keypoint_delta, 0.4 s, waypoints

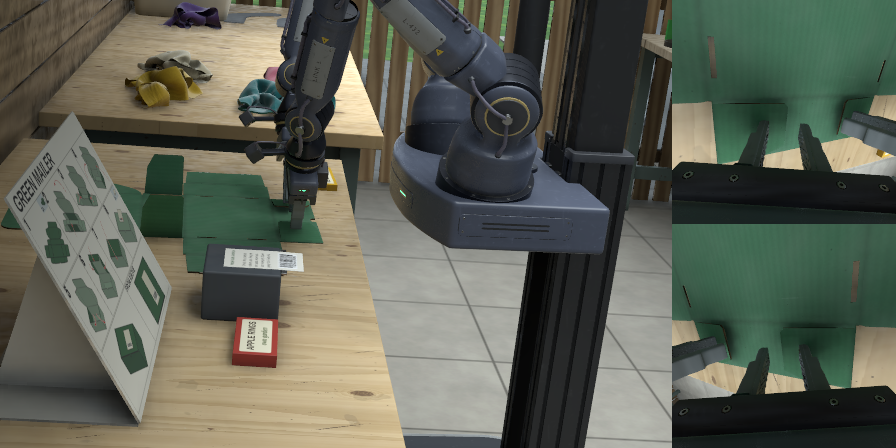R -35 606 2011, 5 91 -42, -11 42 90, 33. L -20 606 1899, -5 91 42, -12 -42 90, 33. Base. Camera 637, 3 31 95, 100 -9 0

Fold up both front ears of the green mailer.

R499431523495521522490510561 L502424472504520482505511428 B500500500
